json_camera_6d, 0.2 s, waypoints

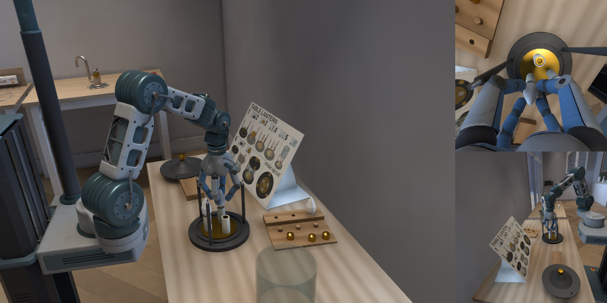R -25 144 1250, 4 90 43, -98 -5 20, 33, tips 0 -26 157, 27 0 157, 0 26 157, -27 0 157. Base. Camera 785, -5 -90 -43
{"arm": {"position": [-0.025, 0.144, 1.250], "rotation": [-0.201, 0.426, -0.882, -0.979, -0.048, 0.200], "gripper": 0.033, "thumb": [0.000, -0.026, 0.157], "index": [0.027, 0.000, 0.157], "middle": [0.000, 0.026, 0.157], "ring": [-0.027, 0.000, 0.157]}, "base": [0.000, 0.000, 0.000]}

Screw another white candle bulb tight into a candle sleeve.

{"arm": {"position": [-0.024, 0.143, 1.250], "rotation": [0.298, 0.395, -0.869, -0.953, 0.173, -0.248], "gripper": 0.034, "thumb": [0.000, -0.026, 0.157], "index": [0.027, 0.000, 0.157], "middle": [0.000, 0.026, 0.158], "ring": [-0.026, 0.000, 0.157]}, "base": [0.000, 0.000, 0.000]}
